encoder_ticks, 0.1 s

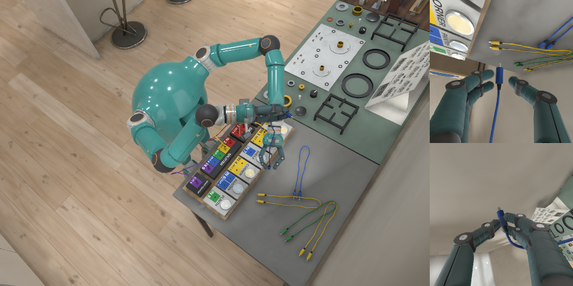R joints 125 47 -37 66 77 -57 -151, 645 -16 627, 74 66 -11, -27 15 -95, 2, tips 0 -9 144, 12 12 147, -12 9 146. L joints 125 58 -113 98 -39 12 62, 597 -2 137, 37 -71 -60, 86 51 -7, 24, tips 0 21 146, 12 -21 146, -12 -20 146. Torso joints 441. Base. Camera 920 -509 1475, -39 30 -87, 77 62 -13
3466,2579,1626,2800,2921,1398,330,2,0,-9,144,12,12,147,-12,9,146,3472,2702,760,3158,1605,2185,2752,24,0,21,146,12,-21,146,-12,-20,146,441,0,0,2048

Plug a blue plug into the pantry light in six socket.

3466,2579,1626,2800,2921,1398,330,0,0,6,137,12,-2,141,-12,-2,141,3471,2705,762,3160,1607,2193,2751,15,0,16,146,12,-16,146,-12,-16,146,441,0,0,2048
